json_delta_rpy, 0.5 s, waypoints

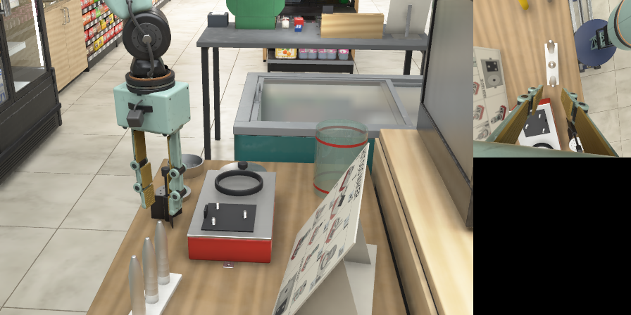R 195 -526 211, 3 -1 -100, 36 93 0, 52. Camera -834 -767 774, 91 8 -41, 8 -100 -1

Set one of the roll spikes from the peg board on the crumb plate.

{"arm": {"position": {"x": -9.8, "y": 3.5, "z": -7.5}, "rotation": {"roll": 0.7, "pitch": 1.4, "yaw": 0.9}}}
